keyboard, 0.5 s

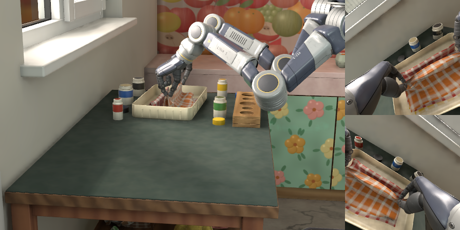R 30 423 2026, -2 99 -13, -98 0 20, 0, tips 14 38 124, 17 52 124, 7 45 63, -10 43 56, -22 42 51. L -10 423 1834, 3 99 13, 98 0 -20, 0, tips 16 -42 123, 16 -57 124, 6 -45 63, -10 -43 56, -22 -42 51. Base. Camera 1278, 0 26 97, 100 0 0

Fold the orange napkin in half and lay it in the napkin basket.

R> a10 f8 w2 L> a10 f8 w2
